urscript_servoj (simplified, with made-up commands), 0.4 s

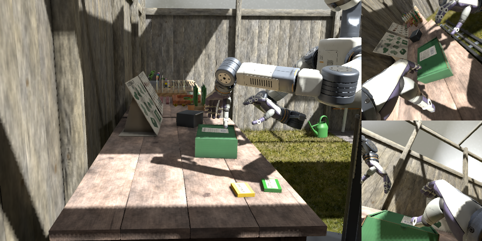R joints 42 30 -103 125 -73 -98 104, 431 -21 160, 93 22 -30, 34 -17 92, 73, tips 15 2 124, 21 91 126, 4 91 125, -12 91 121, -27 93 108. L joints 77 46 -74 81 -67 69 125, 592 178 171, 1 -9 -100, -12 99 -9, 96, tips 15 13 123, 21 -106 124, 4 -106 125, -13 -107 121, -28 -104 103. Torso joints 659. Base. Camera 789 1378 428, -4 -98 -21, -100 4 0
right: servoj([0.7324, 0.5154, -1.7946, 2.1785, -1.2819, -1.7038, 1.8233])
right: rq_move(61)
right: set_thumb([0.015, 0.002, 0.124])
right: set_index([0.021, 0.091, 0.126])
right: set_middle([0.004, 0.091, 0.125])
right: set_ring([-0.012, 0.091, 0.121])
right: set_little([-0.027, 0.093, 0.108])
left: servoj([1.3458, 0.8098, -1.2882, 1.4158, -1.1608, 1.1967, 2.1836])
left: rq_move(0)
left: set_thumb([0.015, 0.013, 0.123])
left: set_index([0.021, -0.106, 0.124])
left: set_middle([0.004, -0.106, 0.125])
left: set_ring([-0.013, -0.107, 0.121])
left: set_little([-0.028, -0.104, 0.103])
set_torso([0.659])
set_base([0.000, 0.000, 0.0000])

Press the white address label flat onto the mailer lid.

halt
